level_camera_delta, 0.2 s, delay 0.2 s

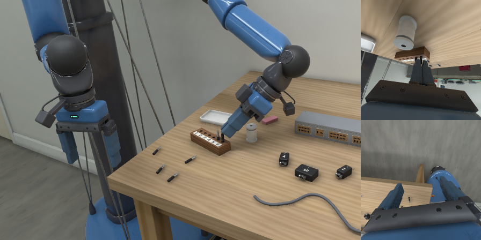R -233 429 711, 2 100 -4, -94 3 33, 94. L 63 483 868, -71 71 -2, 0 -3 -100, 5. Camera 539, -5 45 89, 99 12 0

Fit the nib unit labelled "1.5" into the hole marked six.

R500500500 L500505500500500500495
